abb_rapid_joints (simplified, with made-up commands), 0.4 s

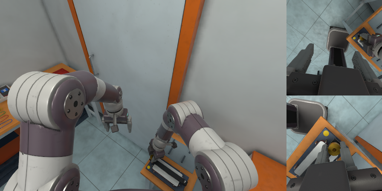R joints -20 32 53 82 41 17 -129, 367 -33 82, -7 18 -98, 94 33 0, 29. L joints -9 8 18 111 0 42 9, 390 138 326, 0 0 -100, 0 -100 0, 94. Torso joints 875. Base. Camera 25 4 901, 72 4 -69, 5 -100 0
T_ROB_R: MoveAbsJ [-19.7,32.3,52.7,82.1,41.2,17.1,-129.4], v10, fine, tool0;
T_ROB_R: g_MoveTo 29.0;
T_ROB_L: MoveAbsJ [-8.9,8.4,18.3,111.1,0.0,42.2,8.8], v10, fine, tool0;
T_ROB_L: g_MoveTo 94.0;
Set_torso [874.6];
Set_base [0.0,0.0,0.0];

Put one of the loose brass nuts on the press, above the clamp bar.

T_ROB_R: MoveAbsJ [-19.7,33.3,53.7,80.4,42.3,16.8,-130.4], v20, fine, tool0;
T_ROB_R: g_MoveTo 19.5;
Set_base [0.0,-0.1,0.0];
